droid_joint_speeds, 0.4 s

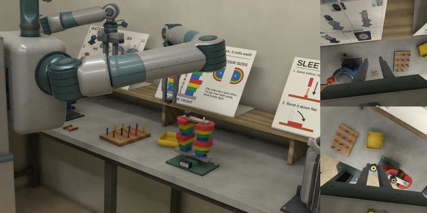R joints 102 29 -91 105 -79 91 -136, 570 -95 229, 0 1 -100, 53 -85 0, 30. L joints 99 58 -83 98 97 -104 -121, 591 394 263, 0 0 -100, 30 -96 0, 42. Torso joints 678. Base. Camera -483 -1404 707, 58 76 -29, 80 -60 5

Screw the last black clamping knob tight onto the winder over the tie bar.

[0.02, 0.45, 0.04, -0.04, -0.02, 0.16, -0.61, 1.00, 0.00, 0.00, 0.00, 0.00, 0.00, 0.00, 0.00, 0.67, 0.000, 0.000, 0.000, 0.000]
